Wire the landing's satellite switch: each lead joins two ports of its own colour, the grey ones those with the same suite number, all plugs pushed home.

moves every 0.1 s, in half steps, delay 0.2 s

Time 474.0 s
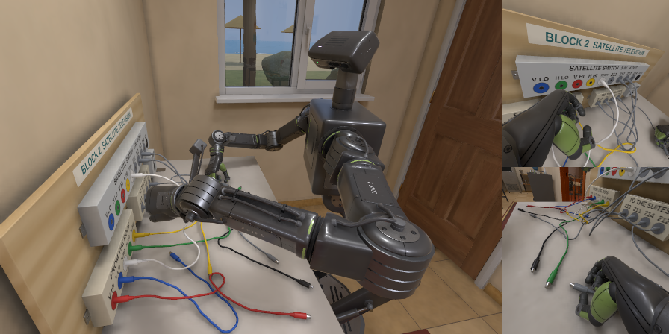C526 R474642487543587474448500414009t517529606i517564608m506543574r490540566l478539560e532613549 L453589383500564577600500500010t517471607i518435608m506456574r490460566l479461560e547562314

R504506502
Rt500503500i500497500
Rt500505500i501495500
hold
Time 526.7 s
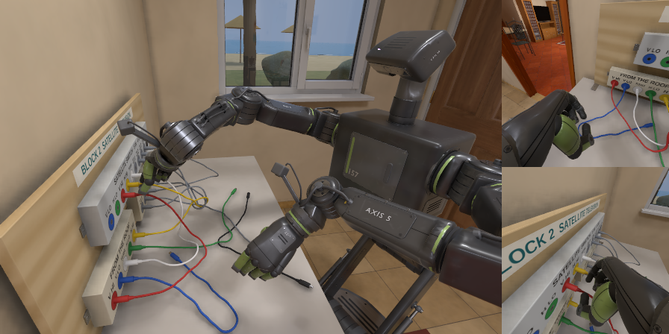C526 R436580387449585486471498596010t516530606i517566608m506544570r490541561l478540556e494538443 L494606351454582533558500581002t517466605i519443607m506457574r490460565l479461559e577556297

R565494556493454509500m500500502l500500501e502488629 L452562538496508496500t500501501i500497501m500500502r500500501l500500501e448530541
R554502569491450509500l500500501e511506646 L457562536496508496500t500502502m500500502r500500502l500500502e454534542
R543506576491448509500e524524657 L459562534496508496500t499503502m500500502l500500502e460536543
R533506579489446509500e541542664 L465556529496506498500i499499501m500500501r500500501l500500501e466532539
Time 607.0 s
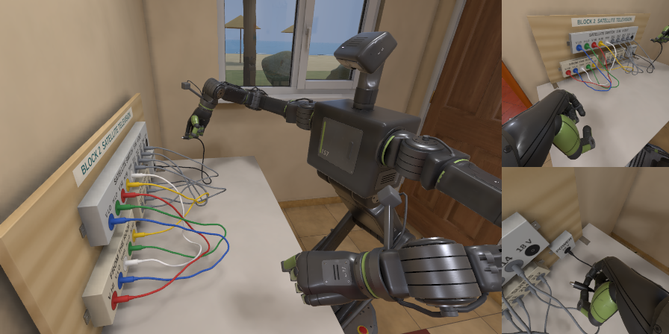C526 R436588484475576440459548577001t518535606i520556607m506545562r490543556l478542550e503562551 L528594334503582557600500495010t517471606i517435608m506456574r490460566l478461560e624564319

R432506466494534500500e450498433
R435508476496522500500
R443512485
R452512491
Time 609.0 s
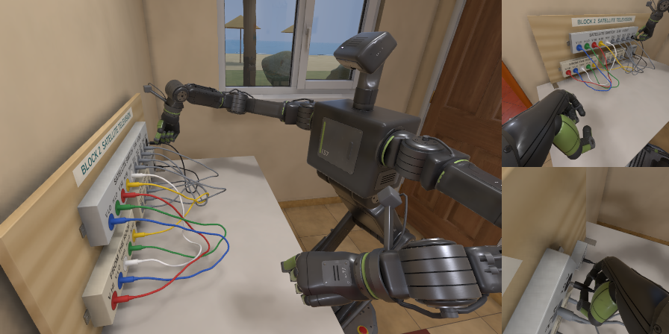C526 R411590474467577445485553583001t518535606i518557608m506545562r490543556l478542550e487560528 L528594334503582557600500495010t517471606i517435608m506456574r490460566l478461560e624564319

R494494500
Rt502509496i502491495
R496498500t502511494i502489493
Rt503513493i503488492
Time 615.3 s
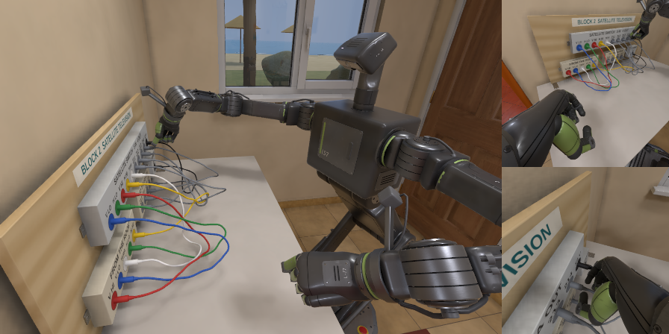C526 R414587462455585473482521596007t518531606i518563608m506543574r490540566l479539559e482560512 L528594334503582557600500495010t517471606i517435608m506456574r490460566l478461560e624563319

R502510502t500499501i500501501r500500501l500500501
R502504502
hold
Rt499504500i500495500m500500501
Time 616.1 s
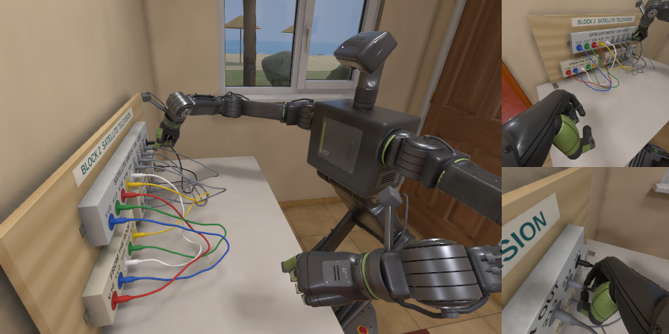C526 R414590463455585473482521596000t517535606i518557608m506543574r490540566l479539560e482560513 L528594334503582557600500495010t517471606i517435608m506456574r490460566l478461560e624563319

Ri500497499
Rt501502498i501495497m500501499r500500499l500500499
Rt501507496i501491495m500500497r500500497l500500497
Rt502510494i503488493l501500497
Rm500500497r500500497
Rt501508496i502491495m500500497r500500497l501501497
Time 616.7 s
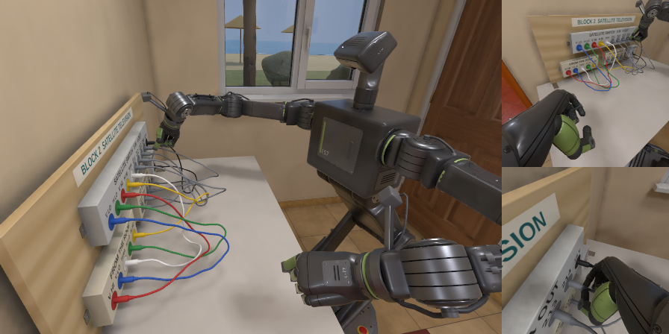C526 R414590463455585473482521596000t517536606i519554608m506543572r490540565l478539558e482560513 L528594334503582557600500495010t517471606i517435608m506456574r490460566l478461560e624563319

Rm500500497r500500497
R498496500m500500497r500500497
R494496500t501509495i502490494m500500497r500500497l500500498
R490496497t501511494i501489493m500500497l500500498
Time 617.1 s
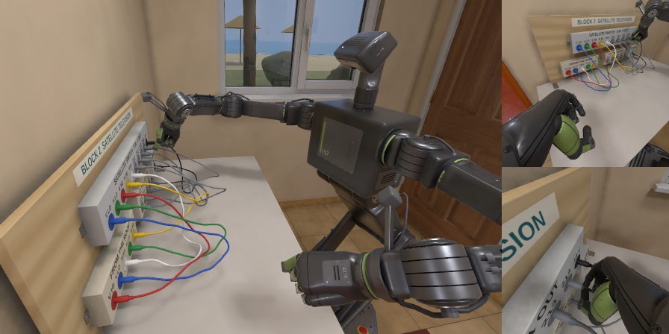C526 R414590463455585473482521596000t518537606i520554608m506543568r490540560l479540555e482560512 L528594334503582557600500495010t517471606i517435608m506456574r490460566l478461560e624563319

R488496497m500500497r500501497l500500498
R486494495498500502500t501510495m500500497l500501498
R484496495m500501498
R482494495r499501499
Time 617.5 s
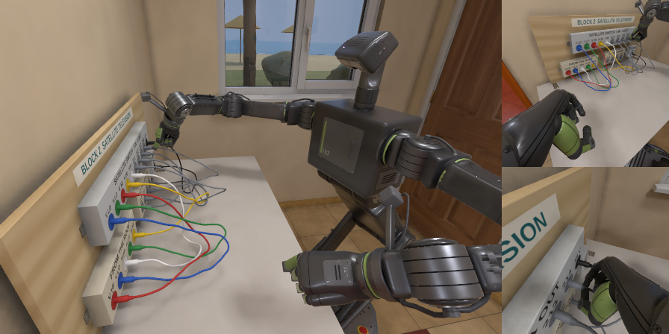C526 R414590463455585473483521596000t518537606i520554608m506543565r490541558l479540552e482560512 L528594334503582557600500495010t517471606i517435608m506456574r490460566l478461560e624563319

R482494493
hold
Rm500501499r500501499l500501499
hold
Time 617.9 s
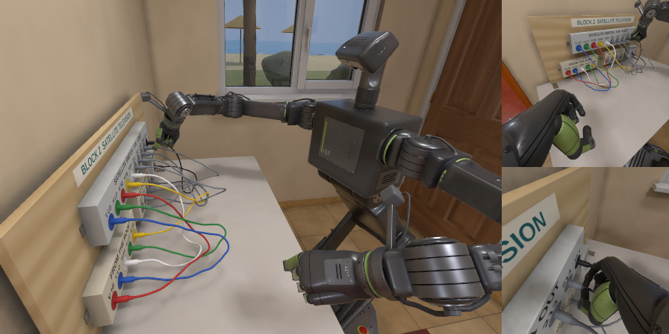C526 R414590463455585473483521596000t518537606i520554608m506545563r490542556l478542551e481560511 L529594334503582557600500495010t517471606i517435608m506456574r490460566l478461560e624563319

hold
R492496500500500500500t501509495i501490494m500500501r500501500l500500501
R500500504t500502498i500498497m500499505r500499504l501498502
Rt500495500i499508499m500501507r500498508l501499505
R502498504t500492502i499511500m500499509r500499506l501498505
R510482507498496500500t500491503i498511501m500499507r500499503
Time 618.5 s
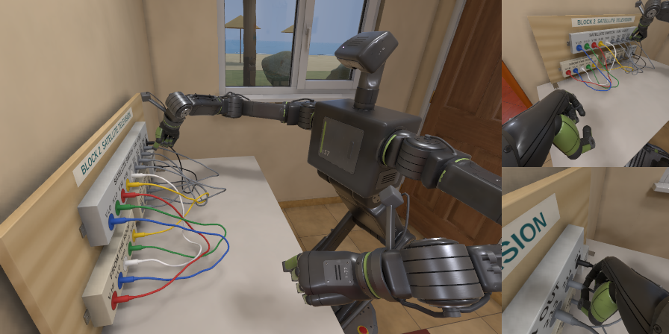C526 R414591462455585473483521596000t518537605i519554607m506544565r490542558l478541552e481561512 L528594334503582557600500495010t517471606i517435608m506456574r490460566l478461560e624563319

R523468509498490500500t500495501i499506501r500500502
R537462510500486504500t500499499i499502500r500500502l500500502
R547466511500482506500t500501499i500499500m500500501r500500502l500500502
R555470513498478508500r500500502e521490557
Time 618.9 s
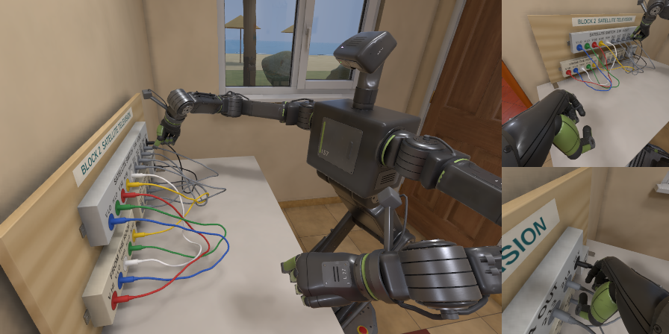C526 R417586463455585471478521595011t518528607i518566608m506543574r490540563l479540556e483559517 L528594334503582557600500495010t517471606i517435608m506456574r490460566l478461560e625563319

R555472515495478510500l500500502
R549476513496482508500
R538482508496486506500
R522490505498492504500l500499500
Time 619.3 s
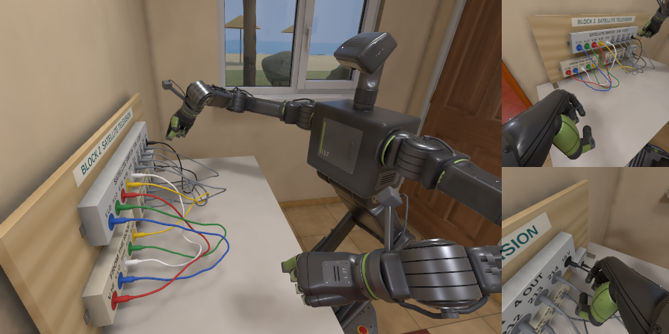C526 R428580466455581462462521590010t518529606i518565608m506543574r490541566l478540559e488558529 L528594334503582557600500495010t517471606i517435608m506456574r490460566l478461560e624563319

hold
hold
hold
R521512489496508498500
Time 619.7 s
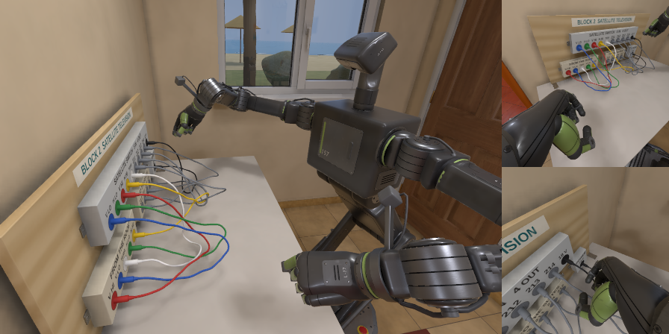C526 R432578466454579459457521588009t518529606i518565608m506543574r490541566l478539559e489558531 L528594334503582557600500495010t517471606i517435608m506456574r490460566l478461560e624563319

R539528478492518496500t500503499i500497499m500500499r500500499
R542542472492524494500t500501500i500499500m499500500r500499500
R534550470492524494500t500504499i500496499m500500499r500500499
R511552475494516496500t500499500i500500501m500500501r500500501
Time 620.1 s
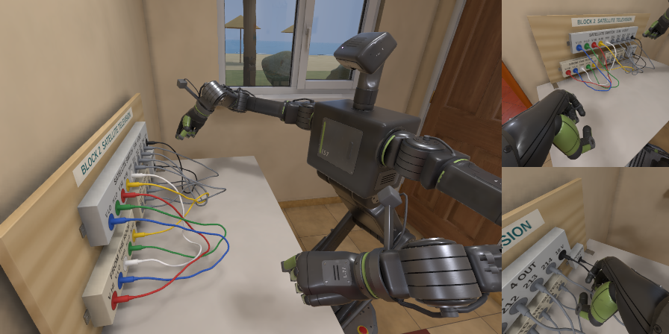C526 R437582463453579460466525590008t518531606i518564607m506543574r490541565l478539559e487560527 L528594334503582557600500495010t517471606i517435608m506456574r490460566l478461560e624563319

R489550483496510496500t500503499i500496499m500500499r500500499l501501499
R476546493498506498500t500499501i500501501m500500501r500500501l501500500
R472544494498504498500e497514490
R470544494498504498500l500500501e495512484
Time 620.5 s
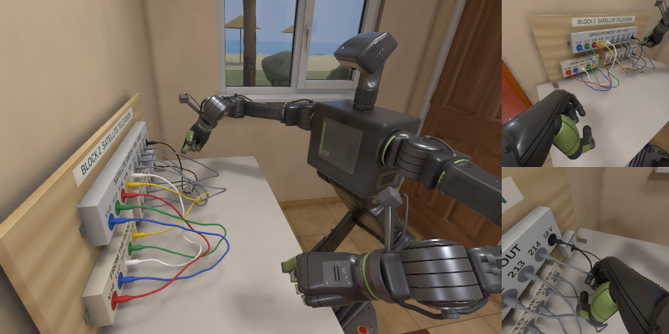C526 R438594458451579463477530593005t518532605i518561607m506543573r490540565l479539559e485565522 L528594334503582557600500495010t517471606i517435608m506456574r490460566l478461560e624563319

R470542492498504498500e495512484
R472542492500504498500
R472538492
R475538489502502500500
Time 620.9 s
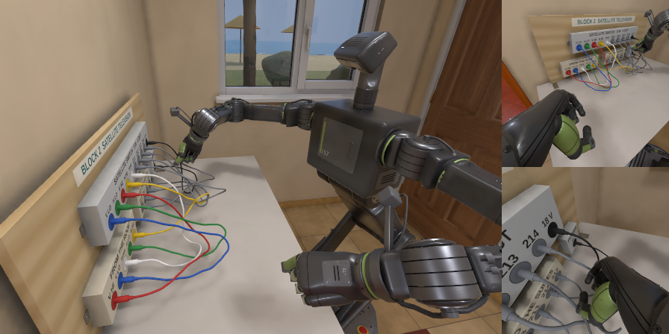C526 R431604456451580464481531593007t518531606i518563608m506543574r490540566l479539560e484568519 L528594334503582557600500495010t517471606i517435608m506456574r490460566l478461560e624563319

R479532487504502500500
R481526485506502498500t499500500i500499499
R481526485506502498500
R481524483506502498500
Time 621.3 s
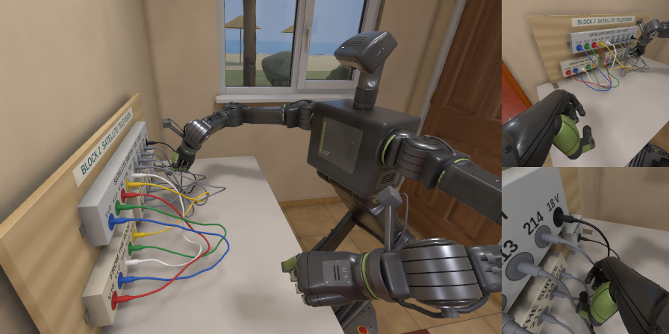C526 R425612453451581467483529594007t518531607i518563608m506543574r490540566l479539560e482571513 L528594334503582557600500495010t517471606i517435608m506456574r490460566l478461560e624563319

R481522481508500500500
R481518481508500500500
R483516483508500500500
R492508492
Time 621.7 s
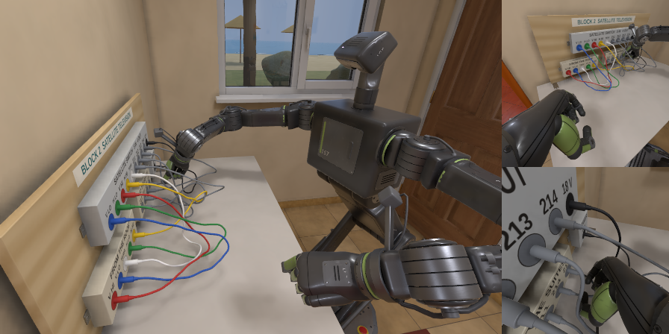C526 R420618448452583472484523596006t517531606i518562607m506543574r490540566l479539560e481573505 L528594334503582557600500495010t517471606i517435608m506456574r490460566l478461560e624563319

hold
R500498502
hold
hold
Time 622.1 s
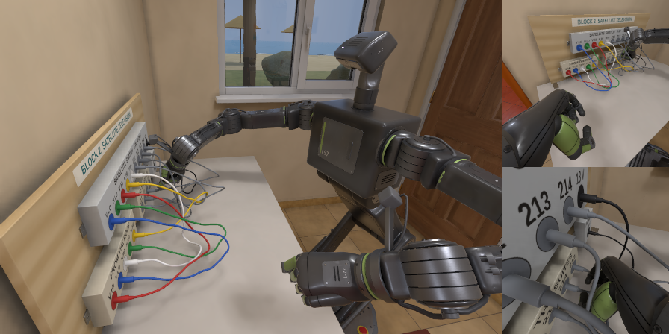C526 R419619447452584474484521596006t517531606i518562607m506543574r490540566l479539560e481574502 L528594334503582557600500495010t517471606i517435608m506456574r490460566l478461560e624563319

Rt501500499
hold
hold
hold
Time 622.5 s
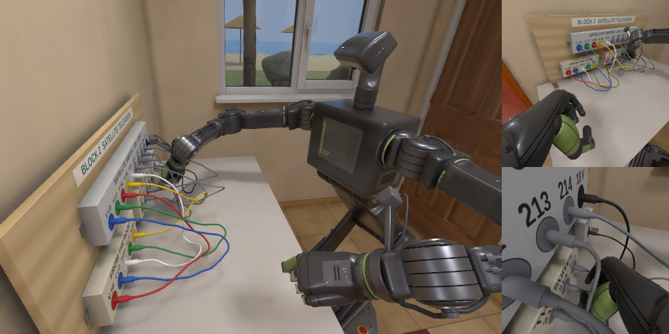C526 R419619447452584474484521596006t517531606i518562607m506543574r490540566l479539560e481574502 L528594334503582557600500495010t517471606i517435608m506456574r490460566l478461560e624563319

hold
Rt500500501
hold
hold
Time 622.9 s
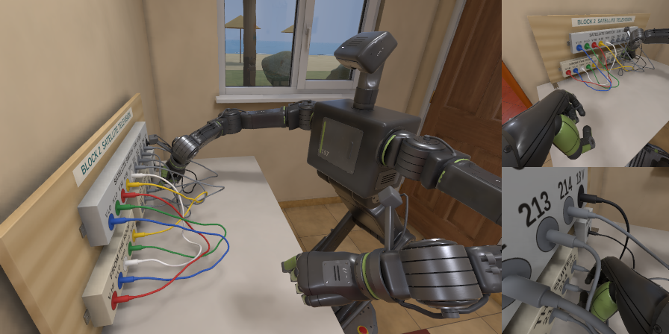C526 R419619447452584474484521596006t518531606i518562607m506543574r490540566l479539560e481574502 L528594334503582557600500495010t517471606i517435608m506456574r490460566l478461560e624563319

hold
hold
hold
hold
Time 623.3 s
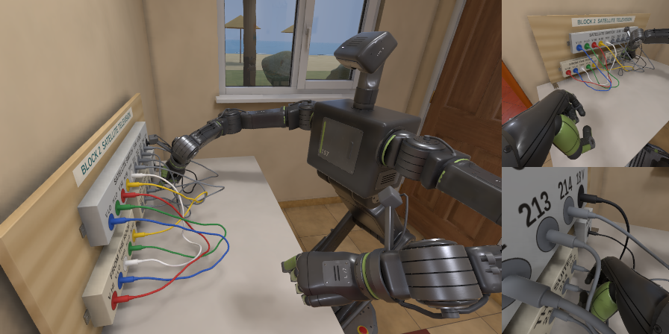C526 R419619447452584474484521596006t518531607i518562607m506543574r490540566l479539560e481574502 L528594334503582557600500495010t517471606i517435608m506456574r490460566l478461560e624563319

hold
hold
hold
R500500502
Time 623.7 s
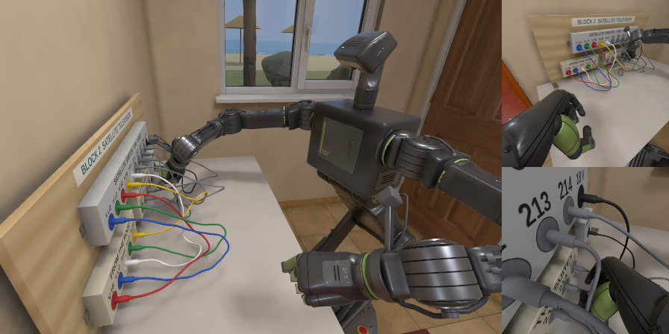C526 R419619447452584474484521596006t518531607i518562607m506543574r490540566l479539560e481574502 L528594334503582557600500495010t517471606i517435608m506456574r490460566l478461560e624563319

R494506500500500498500
R488512495500498496500
R490514495t500501500
R494516498502498498500
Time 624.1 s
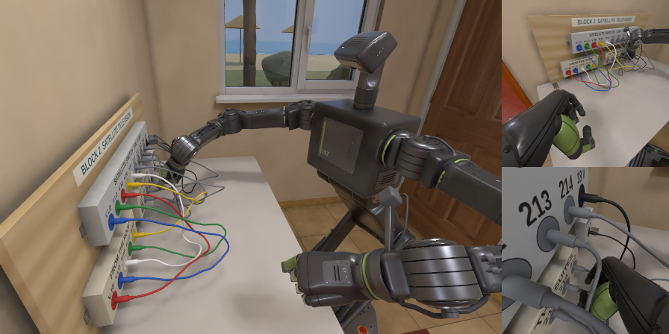C526 R418621446453584473483521596006t518531607i518562607m506543574r490540566l479539560e481574501 L528594334503582557600500495010t517471606i517435608m506456574r490460566l478461560e624563319

R496518500
R498518502e500500496
R500512502
R500504502500500500500
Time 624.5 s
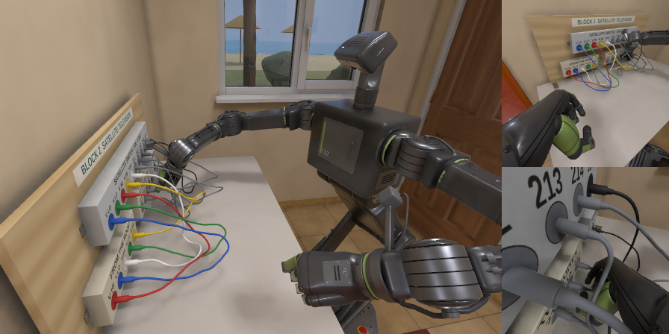C526 R417624446454585473482521596006t518532607i518562607m506543574r490540566l479539560e481575500 L528594334503582557600500495010t517471606i517435608m506456574r490460566l478461560e624563319

Rt500499500
Rt500504500i501496501
hold
Ri500495500
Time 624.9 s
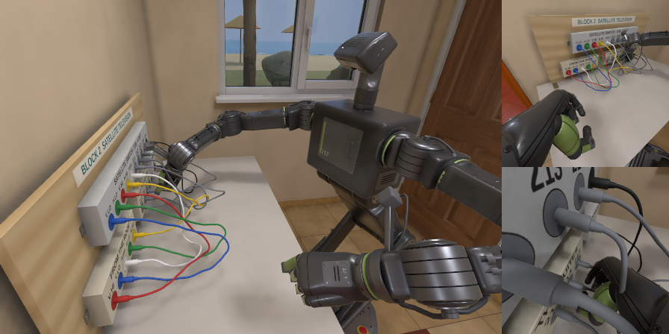C526 R417625446454585473482521596006t518532607i518562607m506543574r490540566l479539560e481575500 L528594334503582557600500495010t517471606i517435608m506456574r490460566l478461560e624563319

Rt500502500i500494500
Rt500502500i500495500
Rt500500499i501495500
Rt500502497i501495497m500500499r500500499l500500499
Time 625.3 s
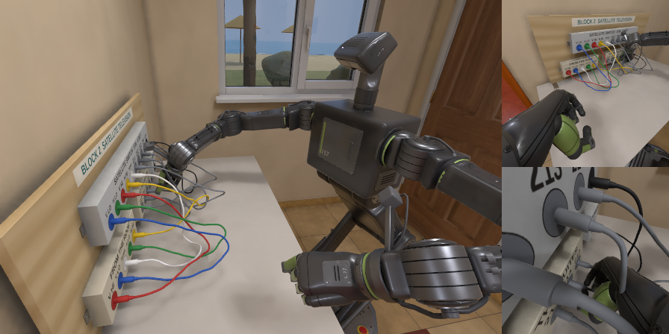C526 R417625446455585473482521596000t518536607i518557609m506543574r490540566l479539560e481575500 L528594334503582557600500495010t517471606i517435608m506456574r490460566l478461560e624563319

Rt501507495i502491494m500500497r500500497l500500497
Rt501511494i502488492l501500497
Rm500500497r500500497
Rm500500497r500500497l501501497
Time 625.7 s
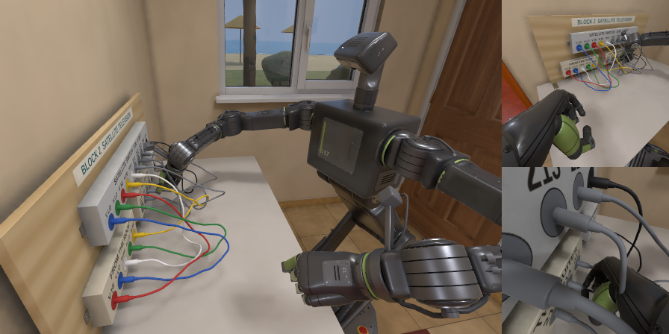C526 R417625446455585473482521596000t518536605i519554608m506543572r490540564l479539558e481575500 L528594334503582557600500495010t517471606i517435608m506456574r490460566l478461560e624563319

R496498500m500500497
R494498498m500500497r500500497
R492496496m500500497r500500497l500500498
R488496495
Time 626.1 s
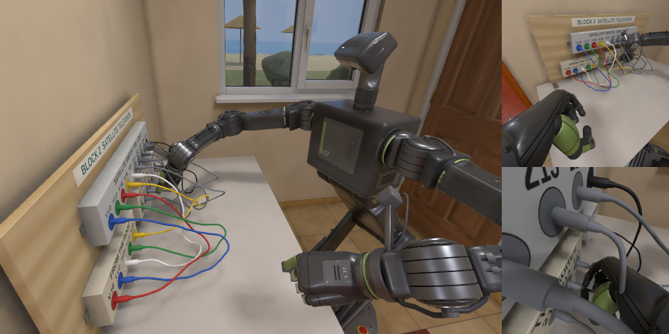C526 R417625446455585473482521596000t518536606i521555609m506543569r490540561l479540555e481575500 L528594334503582557600500495010t517471606i517435608m506456574r490460566l478461560e624563319

R486494495m500500497r500501497l500500498
R484494493
R482494493
R480494493m500501498r500501498l500501499
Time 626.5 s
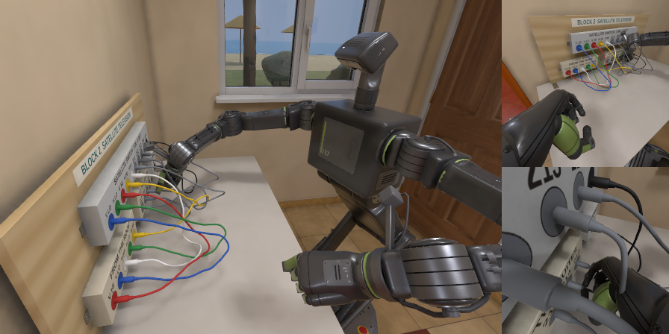C526 R417625446455585474483521596000t518537606i521555608m506543565r490541559l479540553e481575499 L528594334503582557600500495010t517471606i517435608m506456574r490460566l478461560e624563319

hold
R480494491
hold
Rm500501499r499501499l500501499
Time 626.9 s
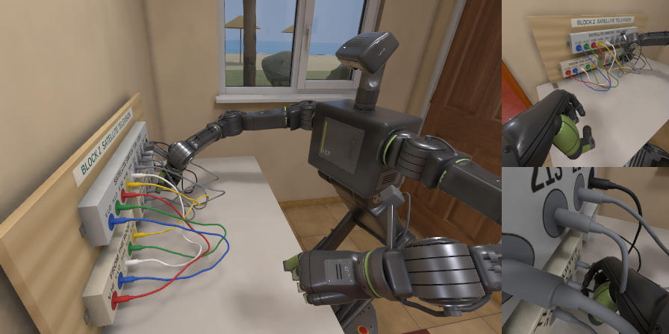C526 R417625446455585474483521596000t518537606i520555608m506544563r490542557l478541552e481575498 L529594334503582557600500495010t517471606i517435608m506456574r490460566l478461560e624563319

hold
hold
R490498497t500509496i500489494m500500501l500500501
R498500504500500500500t500503498i500496497m500499505r501498503
R498498502t499496500i498504498m500498508r501498507l501498504
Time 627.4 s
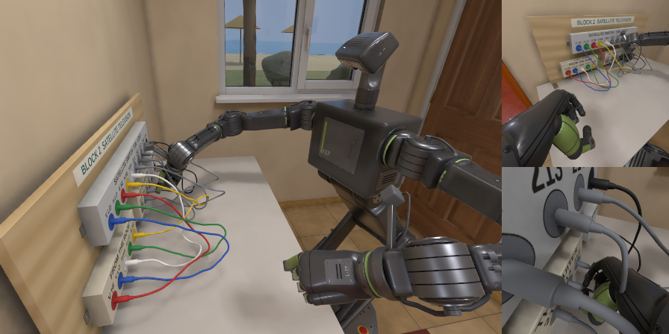C526 R418625446455585474483521596000t519536606i523555609m506545563r489543556l478542551e481575499 L528594334503582557600500495010t517471606i517435608m506456574r490460566l478461560e624563319

R496494500t498495501i495509499m500500506r501498508l501497507
R502482504498500502500t499493501i497510500m500500506r500499507
R507468510496500504500t500496501i497508501m500500505r499499506
R513464519492500504500i498502500r499500504l500500502
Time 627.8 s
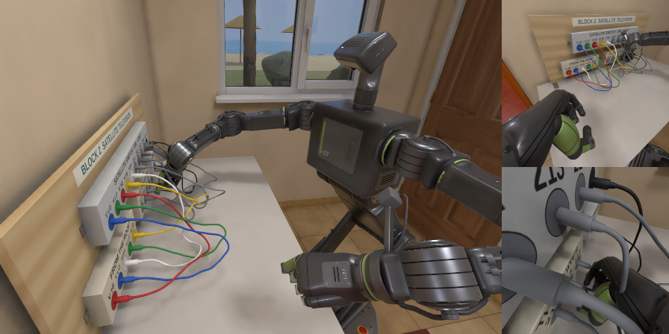C526 R417624446454585473483521596006t517531606i519562607m506544570r491540564l479539557e480575500 L527594333503582557600500495010t517471606i517435608m506456574r490460566l478461560e624563319

R517466523490500501500i499499500r500500502
R516466529490500501500r500500499
R518468533490500501500i500499500
R526464534490498501500t500501500
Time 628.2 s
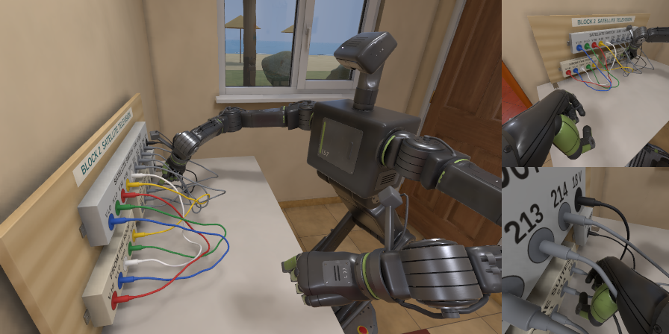C526 R420616450452582468482527595009t518530607i518564608m506544574r490540568l478539559e481573509 L528594334503582557600500495010t517471606i517435608m506456574r490460566l478461560e625563319

R532458528492498502500e511480549
R537450522496498502500
R541446514500496502500
R543442513502496502500
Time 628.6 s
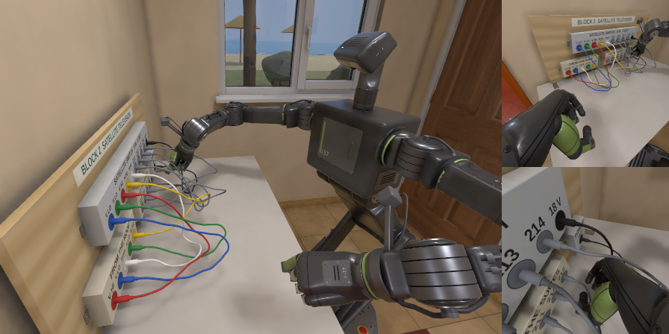C526 R427607456452579463480532593008t518531607i518564608m506544574r490540567l478539559e484569519 L528594334503582557600500495010t517471606i517435608m506456574r490460566l478461560e624563319

R543442513502496502500
R543442511
R541444512502498502500
R537450510502496502500
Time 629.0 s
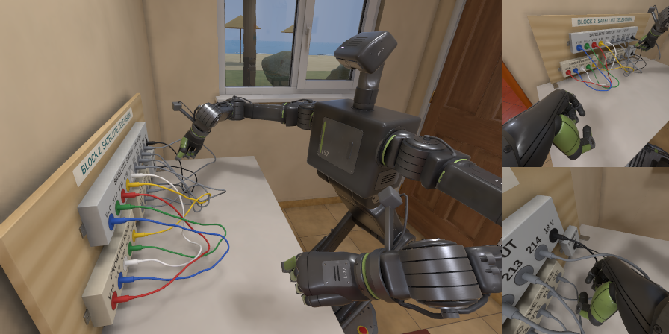C526 R436595458451579462477531592008t518531607i518564608m506544574r490540567l478539559e485565523 L528594334503582557600500495010t517471606i517435608m506456574r490460566l478461560e624563319

R532460508
R518476505500498500500
hold
hold
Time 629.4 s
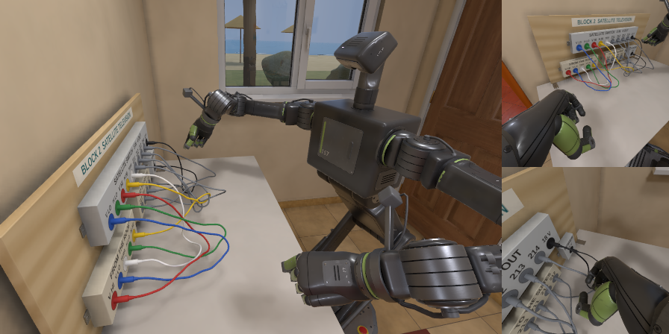C526 R443586460451578461475530592008t518531607i518564608m506544574r490540567l478539559e486562525 L528594334503582557600500495010t517471606i517435608m506456574r490460566l478461560e624563319

hold
R502498502
hold
hold
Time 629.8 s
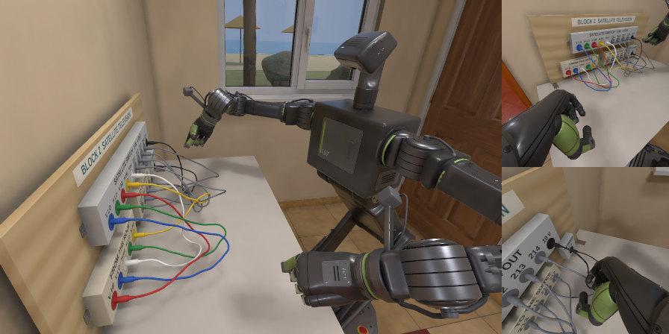C526 R443586460451578461475530592008t518531607i518564608m506544574r490540567l478539559e486562525 L528594334503582557600500495010t517471606i517435608m506456574r490460566l478461560e624563319

hold
hold
hold
hold
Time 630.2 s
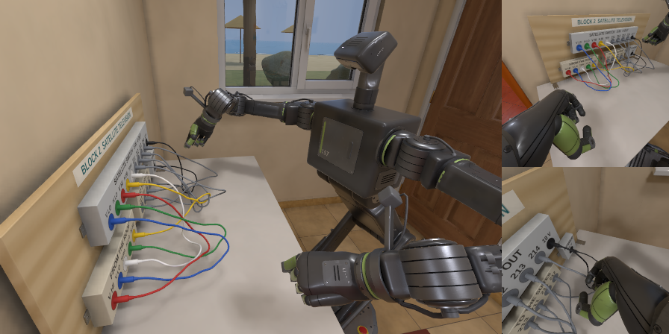C526 R443586460451578461475530592008t518531607i518564608m506544574r490540567l478539559e486562525 L528594334503582557600500495010t517471606i517435608m506456574r490460566l478461560e624563319

hold
hold
hold
hold
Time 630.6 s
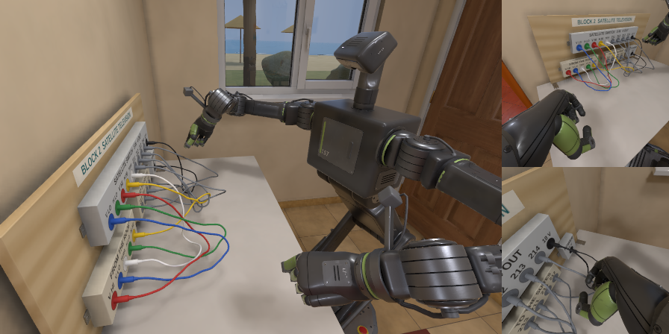C526 R443586460451578461475530592008t518531607i518564608m506544574r490540567l478539559e486562525 L528594334503582557600500495010t517471606i517435608m506456574r490460566l478461560e624563319

hold
hold
hold
hold
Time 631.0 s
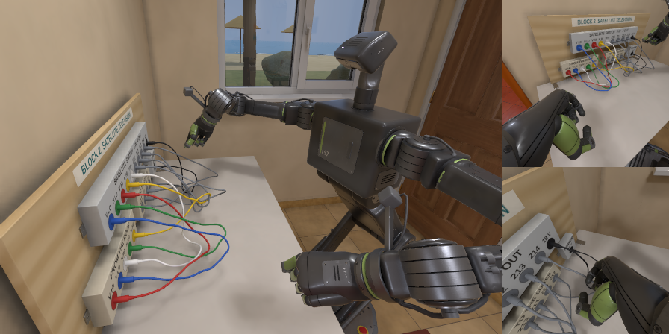C526 R443586460451578461475530592008t518531607i518564608m506544574r490540567l478539559e486562525 L528594334503582557600500495010t517471606i517435608m506456574r490460566l478461560e624563319

hold
hold
hold
hold
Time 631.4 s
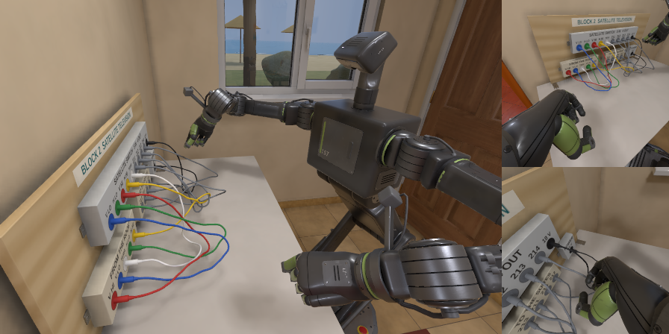C526 R443586460451578461475530592008t518531607i518564608m506544574r490540567l478539559e486562525 L528594334503582557600500495010t517471606i517435608m506456574r490460566l478461560e624563319

R480490493504502500500e493488482
R459482482506504498500t500503499i501497499m500500499r500501498e486484463
R447480475506504496500t500501500i500499500m500500501r500500499e483480447
R445480475508504494500t500504498i501496498m500500499r500500499l501500499
R447482477506504496500t500499500i500500501m500500501r500500501l501500500
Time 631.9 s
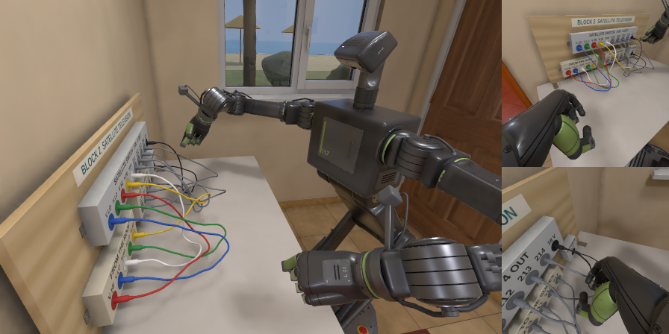C526 R436584457452580465477527593006t518532606i518563607m506544574r490540566l478539559e483559518 L528594334503582557600500495010t517471606i517435608m506456574r490460566l478461560e624563319

R451488479506504498500t500502499i500497499m500500499r500500499
R455498485504502498500t499498501i499501501m500500501r500500501l500500501
R459506488504502498500t500499501
R464512492
